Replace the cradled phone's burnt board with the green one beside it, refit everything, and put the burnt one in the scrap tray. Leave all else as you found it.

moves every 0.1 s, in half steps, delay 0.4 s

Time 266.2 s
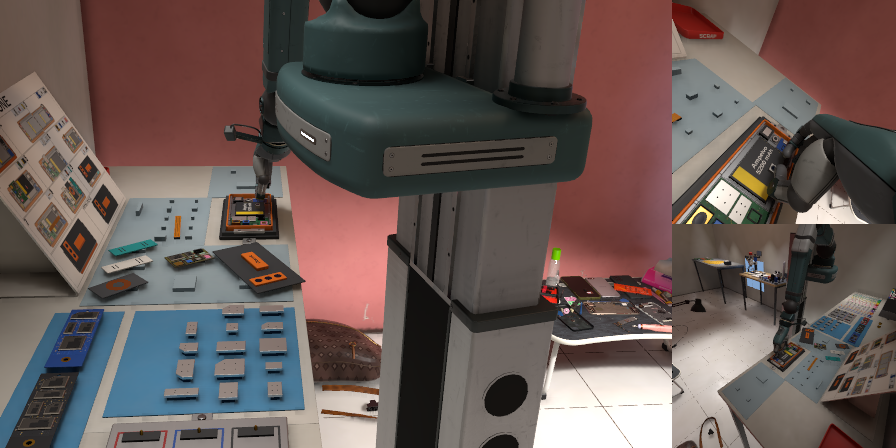C522 R466626582489599492487507599006t518532606i518562607m507544574e486488534

hold
R500500500
hold
hold
hold
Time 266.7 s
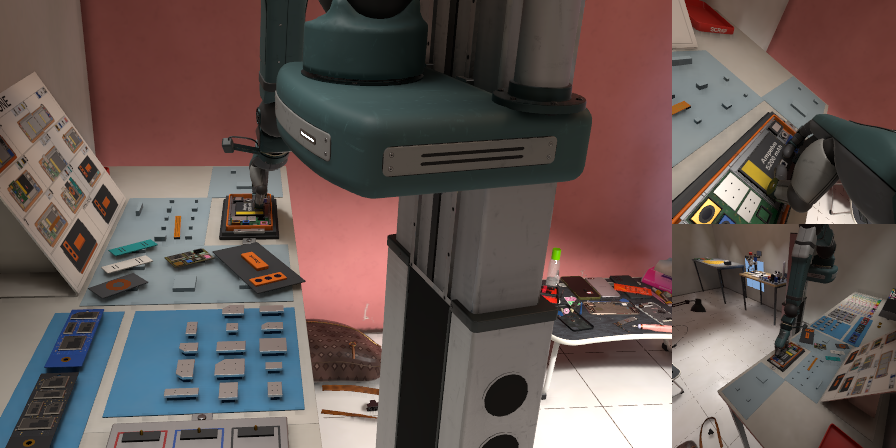C522 R465629581491599492484507599006t518532606i518562607m507544574e485491534

Rt500504501i500495501
hold
Rt500504500i501495500
Ri501494500
Rt500502500i501494500
Rt500498500i500499499
Rt500501498i500498497m500500497
Rt500502498
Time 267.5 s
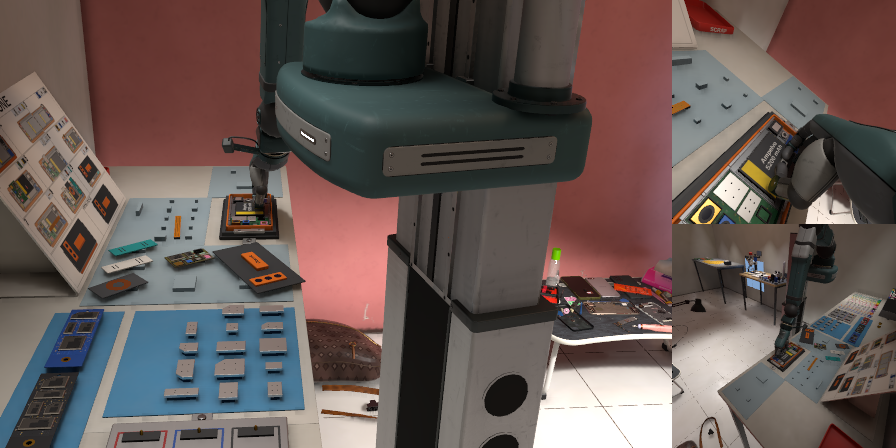C522 R465629581491599492484507599000t518535606i519557608m507544574e485491534

Rt501504498i501496498m500500497
Rm500500497
Rm500500497
Rm500500497
Rm500500497
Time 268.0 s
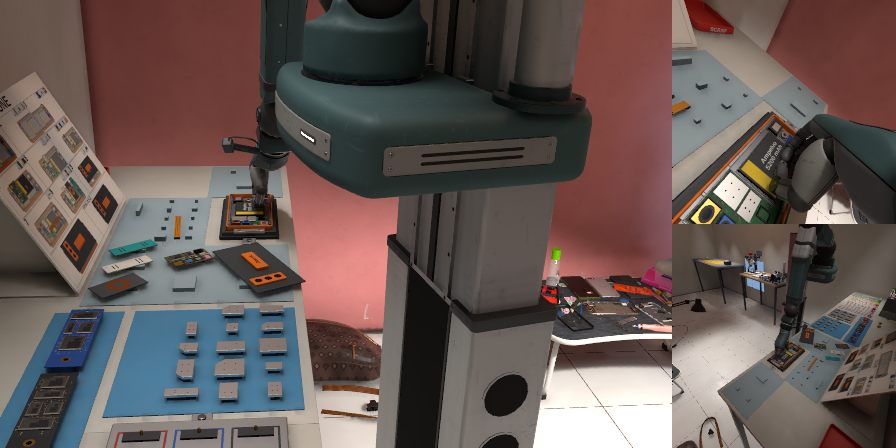C522 R465629581491599492484507599000t518534606i519556608m507544571e485491534

R501496497
R501486493i500497499m500500497
R501478477
R503478453499502503500
R503488433
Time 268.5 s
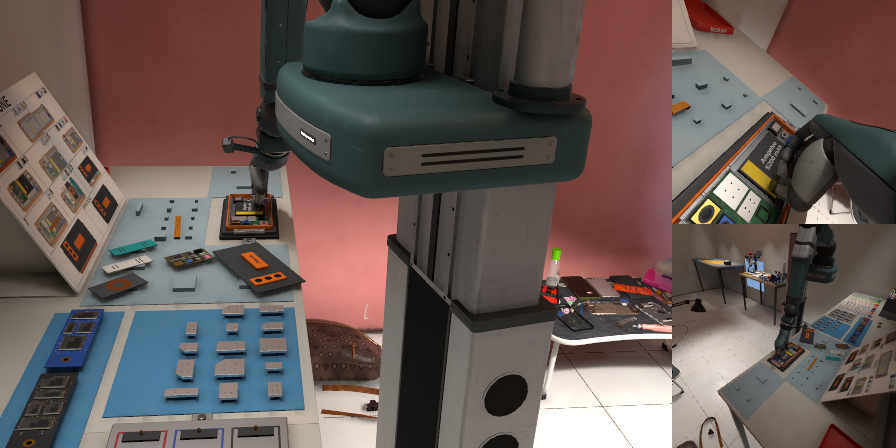C522 R465629581491599492484507599000t518534606i519555608m507544567e485491534

R504500421497500504500
R504512430
R501520454499500503500
R499524478
R500520491
